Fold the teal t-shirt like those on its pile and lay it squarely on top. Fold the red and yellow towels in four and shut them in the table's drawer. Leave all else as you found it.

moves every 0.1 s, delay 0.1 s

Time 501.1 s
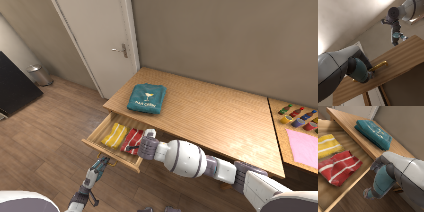C548 R489681334500600501508499600079t522508653i530608655m506608654e596641277 L413705313539526588490597477000t521451652i528439653m507442651e412644183 E500549

R505500497499499500500
hold
hold
R491500504500502500500t500505500i500498500m500498500
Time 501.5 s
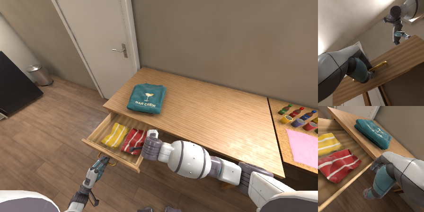C548 R491681333500600500507500600079t522508653i530608655m506608654e600639276 L413705313539526588490597477000t521451652i528439653m507442651e412644183 E500549

R482500508500504500500t500508500i500494500m500495500
R474500511500505500500t500511500i500491500m500492500
R471501512500506500500t500511500i500490500m500490500e464507512
R469503513500507500500t500509500i500489500m500489500
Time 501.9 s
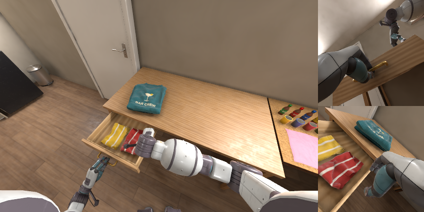C548 R484681337500600500512500599064t522517653i530601655m506602654e592642277 L413705313539526588490597477000t521451652i528439653m507442651e412644183 E500549

R469504514500507499500t500502500i500495500m500495500
R469505515501508500500t500501500i500495500m500495500
R470507514501508500500t500502500
R471512513501507500500t500499500i500499500m499500500e463502506
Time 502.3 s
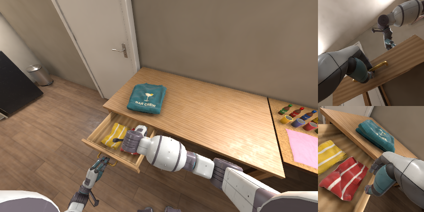C548 R471683343500600500523500597051t522522653i530593655m506593654e575645281 L413705313539526588490597476000t521451652i528439653m507442651e412644183 E500549

R474517513501506500500t500506500i500496500m500498500e467501506
R480525510501505500500t500500501i500499500m500499500e474502501
R487531506500504500500t500502500i500498500e482504496
R493530503i500501500e490503494
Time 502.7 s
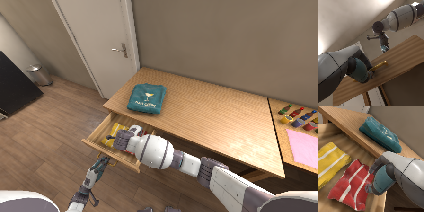C548 R462690347501600500531500595045t522525653i530590655m506592654e561646283 L413705313539526588490597476000t521451652i528439653m507442651e412644182 E500549

R497528501i500501500e496503494
R500525500e499503494
R500522499e500503495
R500512500
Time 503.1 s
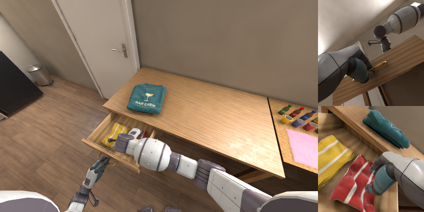C548 R460703348501600500532500595046t522525653i530591655m506591654e558647280 L413705313539526588490597476000t521451652i528439653m507442651e412644182 E500549

hold
hold
hold
R500502499501500500500
R500504499502500500500
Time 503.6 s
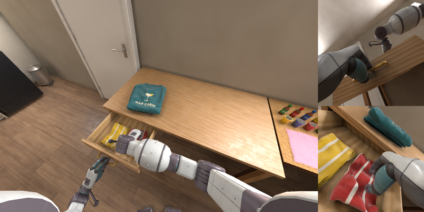C548 R460705348500600500532500595046t522525653i530591655m506591654e558647280 L413705313539526588490597477000t521451652i528439653m507442651e412644182 E500549

R500506499502500500500
R500505499502500499500
hold
hold
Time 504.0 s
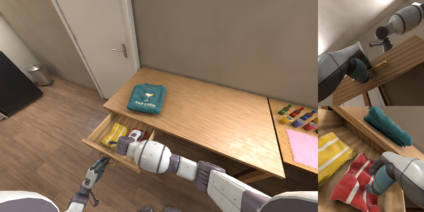C548 R460707348501600503532497595046t522525653i530591655m506591654e558647279 L413705313539526588490597477000t521451652i528439653m507442651e412644182 E500549

hold
Rt499499501
Rt499502500i500497500m500497500
Rt500504500i500495500m500495500
Rt500505500i500495500
Ri500495500m500495500
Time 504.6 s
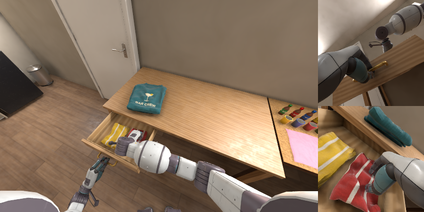C548 R460707348501600503532497595042t521527653i530588655m506589654e558647279 L413705313539526588490597477000t521451652i528439653m507442651e412644182 E500549

Rt500504500i500495500m500495500
Rt500504500i500495500m500495500
Rt500504500i500495500m500495500
Rt500505500i500495500m500495500
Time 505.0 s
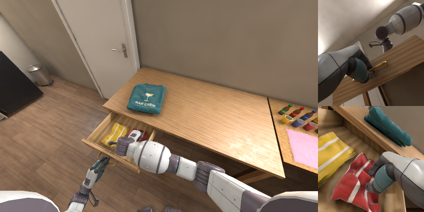C548 R460707348501600503532497595032t522531653i530582655m506583654e558647279 L413705313539526588490597477000t521451652i528439653m507442651e412644183 E500549

Rt500505500i500495500m500495500
Rt500505500i500495500m500495500
Rt500505500i500494500m500495500
Rt500506500i500494500m500495500
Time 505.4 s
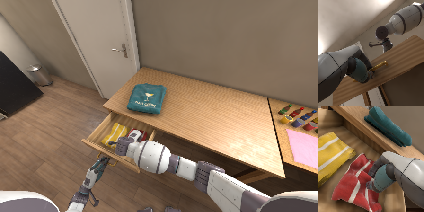C548 R460707348501600503532497595021t522535654i530577655m506577654e558647279 L413705313539526588490597477000t521451652i528439653m507442651e412644183 E500549

Rt500506500i500494500m500495500
Rt500506500i500493500m500495500
Rt500506499i500492499m500495500
Rt500507499i500492499m500495500
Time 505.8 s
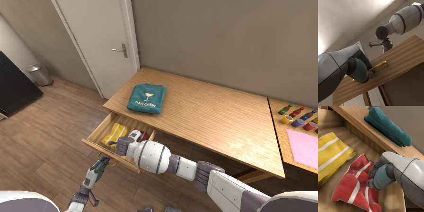C548 R460707348501600503532497595010t522541654i530571656m506571655e558647279 L413705313539526588490597477000t521451652i528439653m507442651e412644183 E500549

Rt500507500i500492499m500494500
Rt500502499i500495499m500494499
Ri500498499m500493499
Rt500510497i500493497m500497498
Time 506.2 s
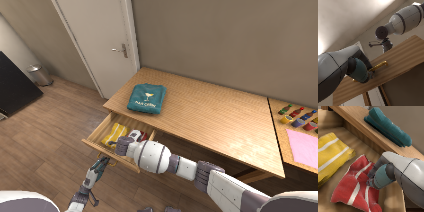C548 R460706348501600503532497595003t521542654i530565656m506566655e558647279 L413705313539526588490597477000t521451652i528439653m507442651e412644183 E500549

Rt502523494i499486495m500495497
Rt503533489i499479492m501492495
Rt504535486i499477490m501490495
hold
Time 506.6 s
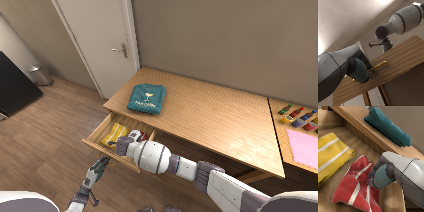C548 R459706348501600503532497595000t520544654i526563655m506565655e558647279 L413705313539526588490597477000t521451652i528439653m507442651e412644183 E500549

R501503500t505535486i502477490m501489495
hold
R501502501
hold
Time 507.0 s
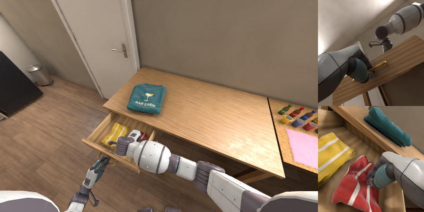C548 R459706348501600503532497595000t522544654i531563655m506565655e558647279 L413705313539526588490597477000t521451652i528439653m507442651e412644183 E500549

Ri497478490m500489494
hold
R501503501
hold
R501502501
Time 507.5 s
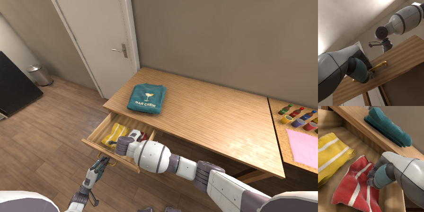C548 R460706349501600503532497595000t521544654i530562655m505564655e558647279 L413705313539526588490597477000t521451652i528439653m507442651e412644183 E500549

hold
R501503501
hold
R501502501
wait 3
R501498500502500499500
R501495500504500499500
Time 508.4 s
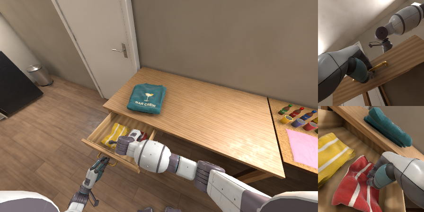C548 R460706349501600503532497595000t521544654i530562655m505564655e557647279 L413705313539526588490597477000t521451652i528439653m507442651e412644183 E500549

R500493500506500498500
R500493499506500498500
R500494500507500498500
R501496501507500498500
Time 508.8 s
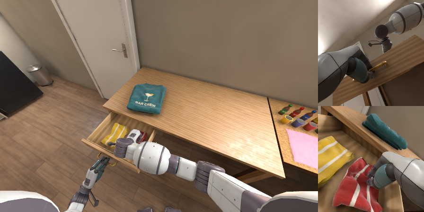C548 R460704349503599511532489594000t521544654i530562655m505564655e558647279 L413705313539526588490597477000t521451652i528439653m507442651e412644182 E500549

R501497503507500497500
R502498504506500497500e500497504
R501499504506500498500e500497504
R502499504505500499500
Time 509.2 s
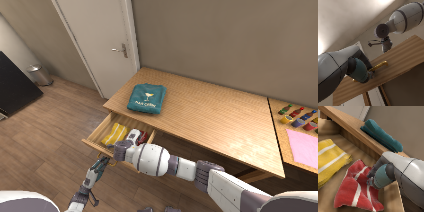C548 R461703351507598520532479593000t521544654i530562655m505564655e558647280 L413705313539526588490597477000t521451652i528439653m507442651e412644183 E500549

hold
hold
hold
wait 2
R500502500498500500500
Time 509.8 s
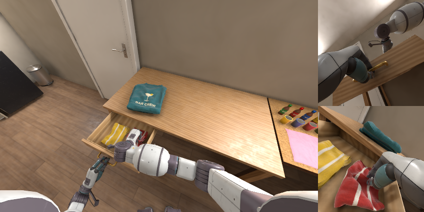C548 R461702352508597523531476592000t521544654i530562655m505564655e558647281 L413705313539526588490597477000t521451652i528439653m507442651e412644183 E500549

R500504500495500501500
R501505500493500503500
R501505500492500503500
R501506501491500503500
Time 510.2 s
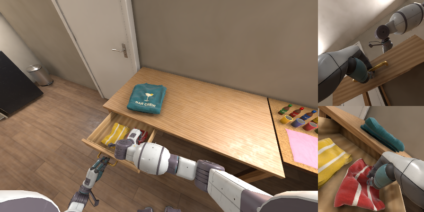C548 R461704352505599516532483593000t521544654i530562655m505564655e558647280 L413705313539526588490597477000t521451652i528439653m507442651e412644183 E500549

R500506501491500503500
R500505501492500503500
R500503500494500503500
R501503499496500502500
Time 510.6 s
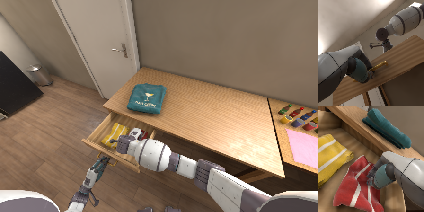C548 R461706352501600504532496594000t521544654i530562655m505564655e558647280 L413705313539526588490597477000t521451652i528439653m507442651e412644183 E500549

R501502499
hold
hold
Ri499507502m501508500
Ri498507502
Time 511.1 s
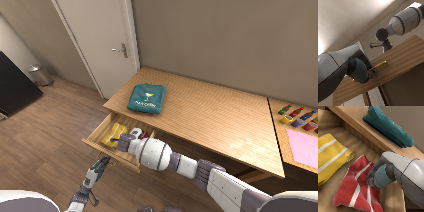C548 R461706352500600502532498595000t521544654i530562655m505564655e558647280 L413705313539526588490597476000t521451652i528439653m507442651e412644183 E500549

Rt504534486i498507502m501508500
Ri499507501m501508499
Ri500507501m500508499
Ri500507501m500508499
